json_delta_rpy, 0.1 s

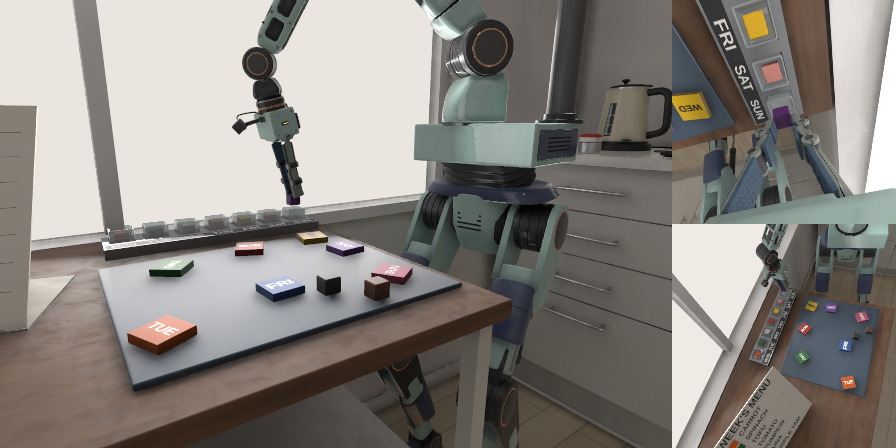R 288 -310 96, -24 5 -97, -18 -98 0, 24. Base. Camera 868 475 235, -66 -72 -23, -74 68 0

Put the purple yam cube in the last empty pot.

{"arm": {"position": {"x": -0.2, "y": -0.3, "z": -4.2}, "grip": 0.00}}
